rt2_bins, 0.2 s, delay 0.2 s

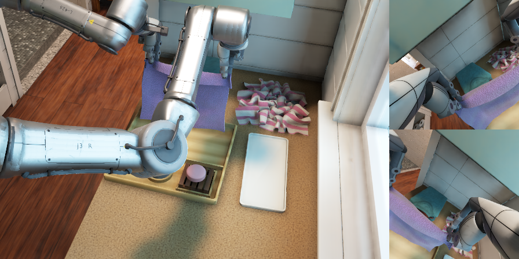R 818 -321 238, 2 1 -100, 93 36 3, 0, tips 16 34 134, 25 49 134, 7 49 134, -11 46 60. L 745 -127 236, 6 2 -100, -93 -35 -6, 0, tips 17 -39 134, 26 -52 135, 7 -55 135, -11 -47 60. Base. Camera -77 -802 943, 62 39 -68, 57 -82 5

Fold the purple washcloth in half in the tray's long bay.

0 107 120 117 128 128 128 255 128 128 127 128 128 128 128 128 128 128 128 128 108 121 118 128 128 128 255 128 128 128 128 128 128 128 128 128 128 128 128 128 128 128
